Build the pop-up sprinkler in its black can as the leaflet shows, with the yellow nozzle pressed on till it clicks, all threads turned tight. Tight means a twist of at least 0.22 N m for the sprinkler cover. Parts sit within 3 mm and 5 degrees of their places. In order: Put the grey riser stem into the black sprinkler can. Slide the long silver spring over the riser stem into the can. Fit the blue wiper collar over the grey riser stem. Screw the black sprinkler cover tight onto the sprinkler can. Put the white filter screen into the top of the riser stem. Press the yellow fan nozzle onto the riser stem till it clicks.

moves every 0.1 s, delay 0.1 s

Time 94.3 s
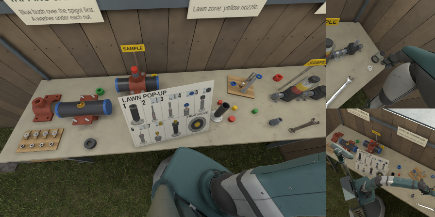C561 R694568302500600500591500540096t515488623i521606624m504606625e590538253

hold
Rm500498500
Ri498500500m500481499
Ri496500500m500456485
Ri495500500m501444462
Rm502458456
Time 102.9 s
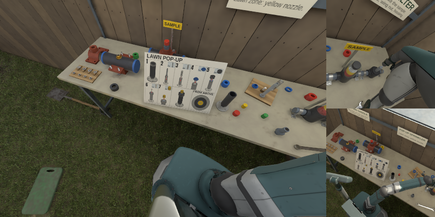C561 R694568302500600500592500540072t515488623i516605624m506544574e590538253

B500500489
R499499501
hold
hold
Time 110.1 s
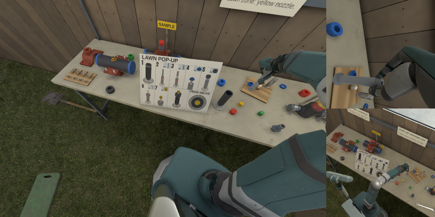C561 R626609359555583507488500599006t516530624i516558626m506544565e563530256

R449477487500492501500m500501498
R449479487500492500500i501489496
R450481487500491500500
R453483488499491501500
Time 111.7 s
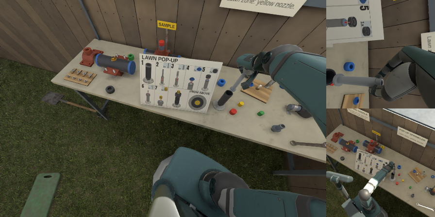C561 R592597348552584517469499595006t516530624i516559626m506544566e551527232

R495502493501500501500
R497501496
hold
hold
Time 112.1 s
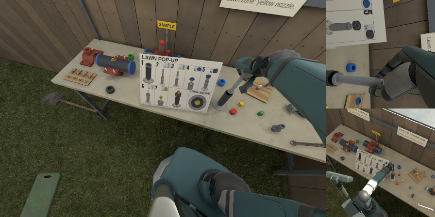C561 R590598346551584518469498595006t516530624i516559626m506544566e550527229

R501504501501500500500
R501509501
R501512501
R500512500
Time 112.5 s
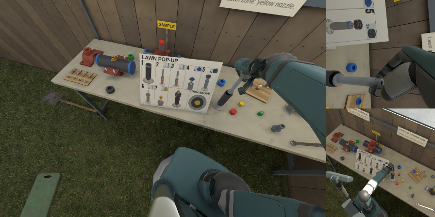C561 R590601347551584519470497595006t516530624i516559626m506544566e550527231

R500515500
R500521500
R500527500
R500530500
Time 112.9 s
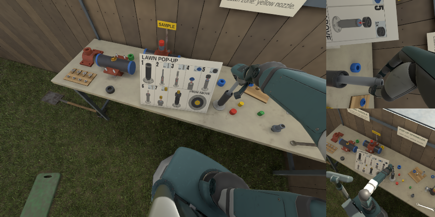C561 R590610347551584519470497595006t516530624i516559626m506544566e552527234

R500532500
R500531500
R500526500
R500520499
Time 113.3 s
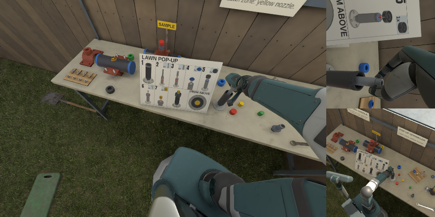C561 R590622347551584518470498595006t516530624i516559626m506544566e554527241

R500513499
R500508500
R500504500
hold
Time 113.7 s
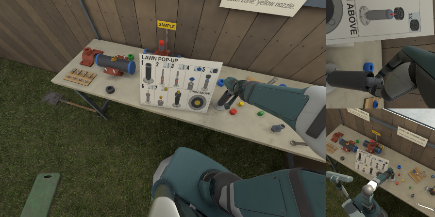C561 R591626347551584519470497595006t515530624i516559626m506544566e555527244

R500500500
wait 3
R500499500t501503499i500497499
Rt499500500i500499500
R500498500t500498500i500502500
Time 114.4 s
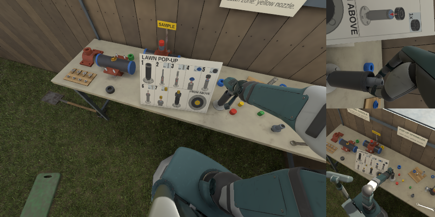C561 R590626347551584519470498595007t516530624i516559626m506544566e554527243

R500495500t500496500i500504500
R500487500t500490500i499513499m500500502
R504480501500500499500t500484500i499520499m500498504
R519483508500503499500t500489500i500516500m500499504
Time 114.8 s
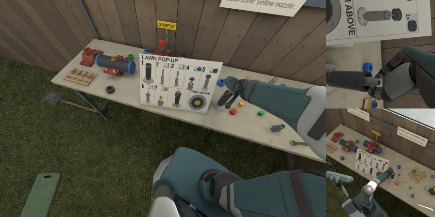C561 R590622347551584519470497595017t515523625i516567626m506544567e554527241

R537490515500507500500i500508500m500500505
R548498520500508500500t500499500m500501504
R552502521500508499500m500500504
R554505521500508499500
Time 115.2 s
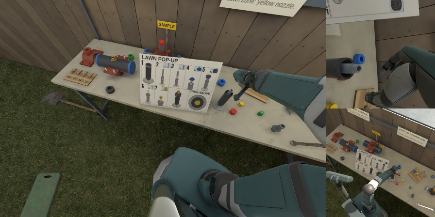C561 R606619353553584514478498598032t515515624i515579625m506544573e559529251

R555506521500508499500
R554507521500507499500
R554508521500506499500
R553508521500506499500
